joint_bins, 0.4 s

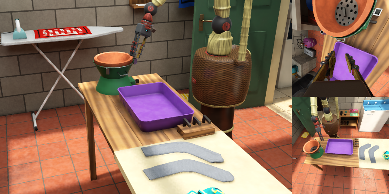R joints -2 5 25 105 26 23 47, 625 74 275, 37 19 -91, -83 -36 -42, 35. Torso joints 253. Base. Camera 1139 2062 926, -25 -87 -42, -96 28 1

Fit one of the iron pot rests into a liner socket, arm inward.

92 144 122 125 103 103 191 68 128 128 128 128
